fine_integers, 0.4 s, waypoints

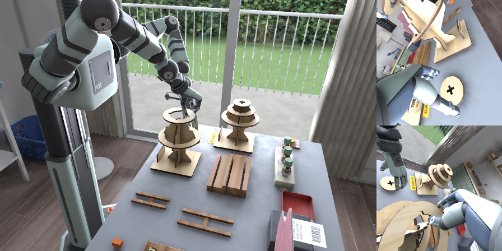R 455 43 227, -3 -3 -100, 79 62 -4, 12, tips 12 22 104, 13 55 105, 6 37 57, -8 34 51. L 399 216 53, 1 0 -100, -57 82 -1, 81, tips 13 11 103, 18 -88 105, 3 -89 105, -10 -90 102. Base. Camera 683 -836 710, -22 83 -51, 96 27 1
45495,4275,22727,-13647,-28116,590,1172,1222,2170,10416,1295,5509,10529,569,3696,5713,-819,3369,5065,39922,21554,5330,-9359,29949,-84,8060,1252,1094,10295,1791,-8765,10475,329,-8929,10547,-1023,-9000,10241,0,0,0

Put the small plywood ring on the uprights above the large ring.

45549,4476,20975,-13653,-28121,538,0,1395,3662,10020,1498,4068,10098,562,3696,5794,-821,3371,5056,39877,21424,5394,-9319,29935,-101,8060,1261,1095,10276,1790,-8929,10465,334,-8950,10544,-1017,-9004,10242,11,6,1
